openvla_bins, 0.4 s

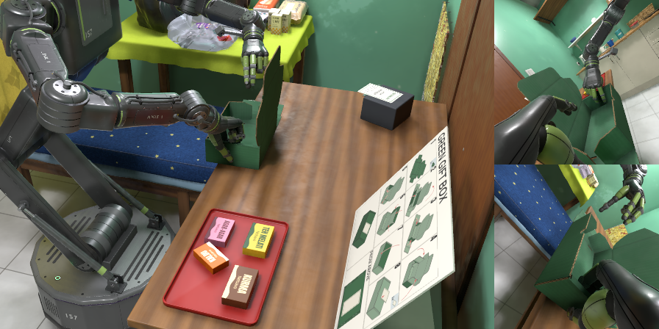R -42 -27 1416, 33 82 47, 32 -56 77, 4, tips 12 32 124, 24 50 125, 2 51 125, -10 43 56, -22 42 51. L 6 -240 1580, 0 100 5, -3 -5 100, 96, tips 15 12 123, 24 -106 124, 6 -107 126, -10 -40 67, -21 -39 60. Base. Camera 1615, 2 -82 -57

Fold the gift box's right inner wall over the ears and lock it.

129 128 128 128 135 133 0 128 128 128 128 128 128 128 127 128 128 128 128 128 128 128 128 128 128 128 128 128 255 128 128 128 128 128 128 128 128 128 128 128 128 128 128 128 128 128 128
